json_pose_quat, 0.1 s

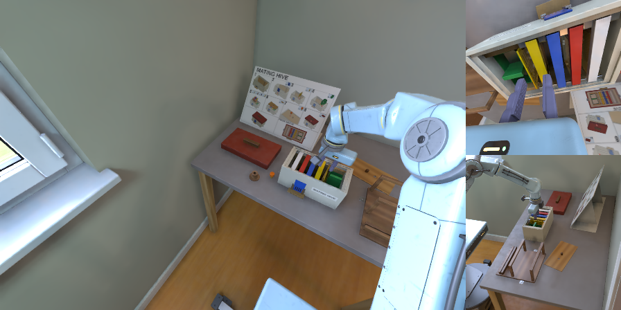R 567 206 122, 1 0 -100, 5 100 0, 28. Base. Camera 8 228 640, 59 38 -72, 54 -84 0
{"arm": {"position": [0.567, 0.206, 0.122], "rotation": [0.005, 0.027, 1.000, 0.001], "gripper": 0.028}, "base": [0.000, 0.000, 0.000]}

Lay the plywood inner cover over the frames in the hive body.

{"arm": {"position": [0.599, 0.180, 0.129], "rotation": [0.005, 0.084, 0.996, 0.001]}}
